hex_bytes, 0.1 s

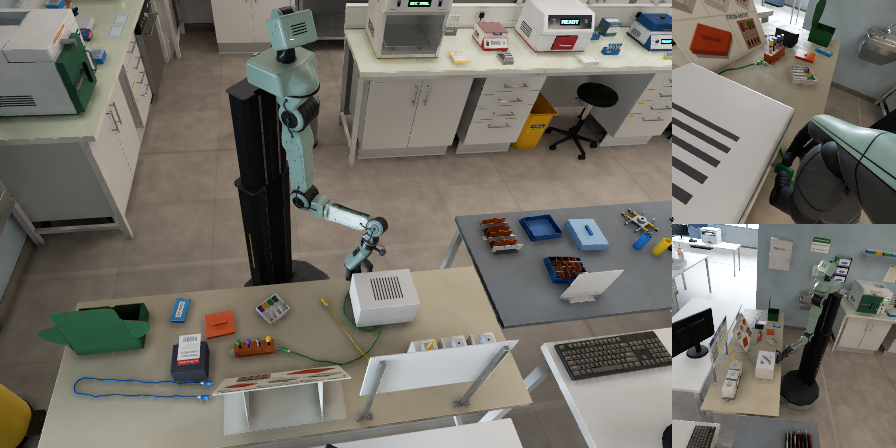R 199 1521 1022, 30 92 -25, -95 26 -19, 1, tips 24 42 128, 25 69 130, 8 54 76, -13 52 67. Base. Camera 1571, 5 75 66, 100 -6 0

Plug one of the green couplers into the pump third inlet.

8148037FB7F7817827FFF80181A7F28057E67F3800800800800800800800800800
